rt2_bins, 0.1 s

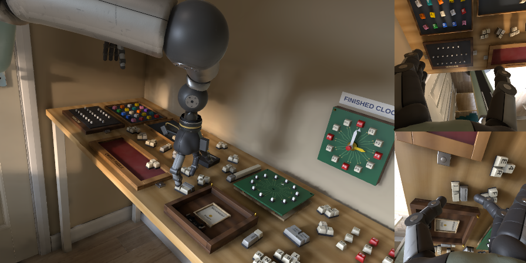R 505 -224 872, 3 1 -100, 89 45 3, 51, tips 0 -35 145, 23 103 129, 0 34 147, -23 103 129. L 476 320 1082, 0 0 -100, 0 -100 0, 126, tips 0 76 145, 23 -74 147, 0 -74 147, -23 -74 147. Base. Camera 108 -833 1317, 52 76 -39, 85 -52 12

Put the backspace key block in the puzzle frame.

0 128 127 127 128 128 125 150 128 128 128 128 128 128 128 128 128 128 128 128 128 128 128 128 128 128 0 128 128 128 128 128 128 128 128 128 128 128 128 128 128 128
